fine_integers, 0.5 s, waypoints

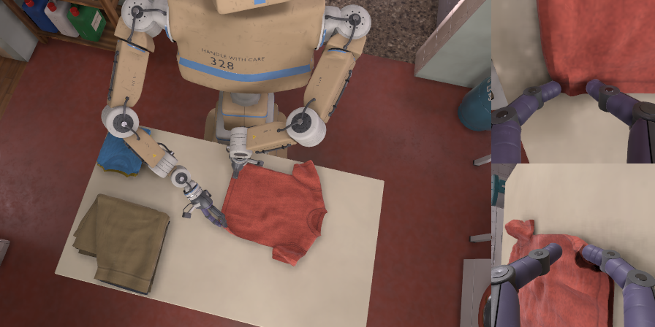R 528 -57 47, 58 60 -54, -11 -61 -79, 19, tips 0 -19 146, 0 17 146. L 303 -11 22, -1 -5 -100, 98 -17 0, 25, tips 0 21 146, 0 -20 146. Base. Camera 643 33 1263, -27 -1 -96, -6 100 0
52802,-5746,4732,-21683,4586,-6426,1949,0,-1906,14564,0,1703,14632,30319,-1133,2221,23791,19953,-588,2469,0,2134,14590,0,-1995,14649,0,0,0

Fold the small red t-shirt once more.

52756,-6330,4754,-21683,4628,-6450,2115,0,-1918,14612,0,1848,14658,30322,-1131,2223,23932,19920,-438,2648,0,2132,14594,0,-2265,14662,-3,-17,0
